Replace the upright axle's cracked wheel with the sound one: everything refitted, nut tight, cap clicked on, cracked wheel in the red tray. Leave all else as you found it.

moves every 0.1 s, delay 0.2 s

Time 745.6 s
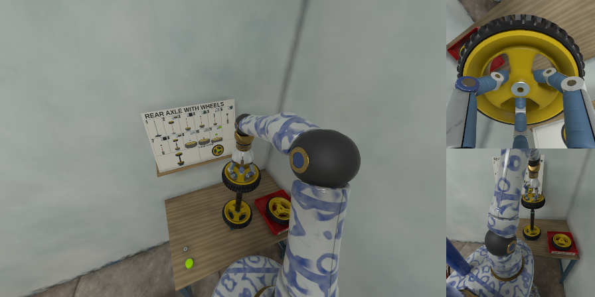C539 R517632371501600500422501562038t500474646i523514646m476514646e537543297

R500510499
R500513499
R500512500
R500510500
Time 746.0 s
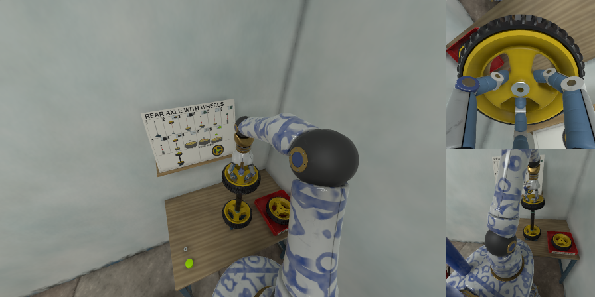C539 R517635370501600500422501562038t500474646i523514646m476514646e537543297

R500508500
R500507500
R500508500
R500510500
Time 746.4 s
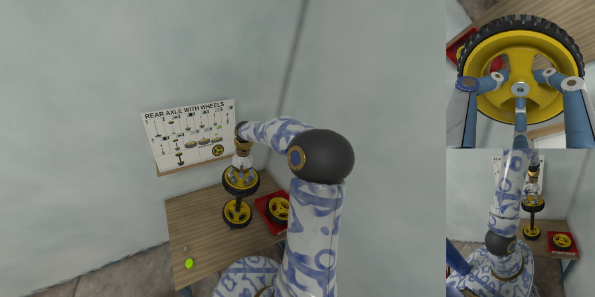C539 R517640370501600500422501562038t500474646i523514646m476514646e537544299

R500511499
R500511499
R500509500
R500505500
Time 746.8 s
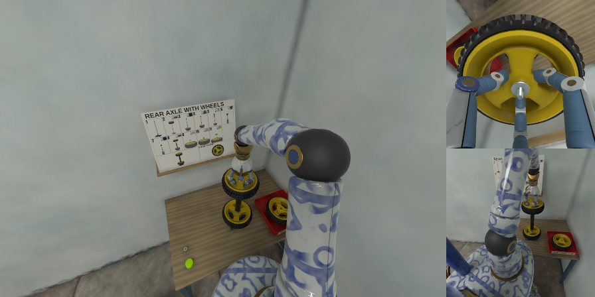C539 R517644370501600500422501562038t500474646i523514646m476514646e537545301

hold
hold
R500499500t499512496i486491494m517490493
R500498500t500504499i495497498m506497498
Rt500499500i500501500m499500500
